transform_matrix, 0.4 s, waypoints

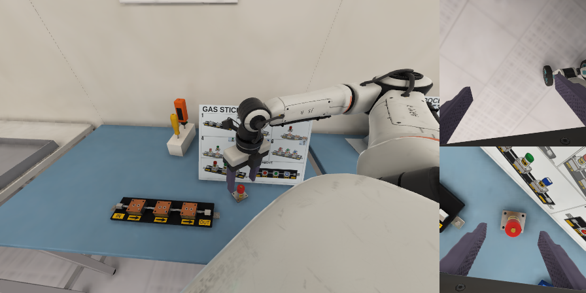R 305 -306 947, 0 0 -100, -18 -98 0, 80. L 329 501 1210, 0 0 -100, 0 -100 0, 128. Base. Head -41 41. Camera 133 -55 1370, 56 -50 -66, -66 -75 0
right matrix: 0.983 -0.181 0.001 0.305 -0.181 -0.983 -0.001 -0.306 0.001 0.001 -1.000 0.947; gripper: 0.080
left matrix: 1.000 0.000 0.000 0.329 0.000 -1.000 -0.001 0.501 0.000 0.001 -1.000 1.210; gripper: 0.128
base: 0.000 0.000 0.000
head: -0.721 0.722

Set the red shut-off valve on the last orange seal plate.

right matrix: 0.983 -0.183 0.000 0.305 -0.183 -0.983 -0.001 -0.307 0.000 0.001 -1.000 0.874; gripper: 0.064
head: -0.720 0.721
